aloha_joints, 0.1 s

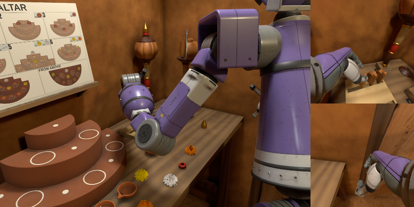R joints 63 50 -80 125 4 -94 140, 435 -183 69, 34 22 -91, 54 -84 0, 30, tips 16 16 107, 16 78 108, 6 43 74, -10 40 66. L joints 13 35 29 113 42 -62 52, 475 428 172, 46 -44 -77, -68 -73 1, 14, tips 15 -26 125, 15 -67 126, 7 -44 75, -10 -40 66. Torso joints 441. Base. Camera -549 451 562, 92 -11 -37, -12 -99 -2
[0.235, 0.617, 0.502, 1.966, 0.739, -1.077, 0.908, 0.15, 0.015, -0.026, 0.125, 0.015, -0.067, 0.126, 0.007, -0.044, 0.075, -0.010, -0.040, 0.066, 1.098, 0.873, -1.391, 2.176, 0.073, -1.641, 2.447, 0.31, 0.016, 0.016, 0.107, 0.016, 0.078, 0.108, 0.006, 0.043, 0.074, -0.010, 0.040, 0.066, 0.441, 0.000, 0.000, 0.000]

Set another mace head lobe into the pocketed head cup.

[0.236, 0.575, 0.469, 1.920, 0.694, -1.008, 0.887, 0.15, 0.015, -0.026, 0.125, 0.015, -0.067, 0.126, 0.007, -0.044, 0.075, -0.010, -0.040, 0.066, 1.098, 0.873, -1.391, 2.176, 0.073, -1.640, 2.447, 0.32, 0.016, 0.016, 0.107, 0.016, 0.078, 0.108, 0.006, 0.043, 0.074, -0.010, 0.040, 0.066, 0.441, 0.000, 0.000, 0.000]
